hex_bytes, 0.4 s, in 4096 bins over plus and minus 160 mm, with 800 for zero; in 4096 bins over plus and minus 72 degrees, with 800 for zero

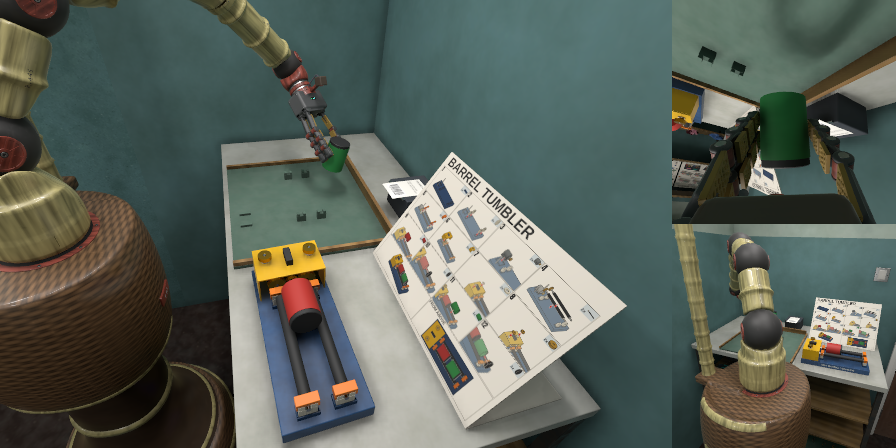R 12 455 901, 50 64 -59, 66 17 73, 58. Base. Camera 604, 3 62 78, 100 -4 0

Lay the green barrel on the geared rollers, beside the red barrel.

5CC4A29AC9399527FCA2A800800800
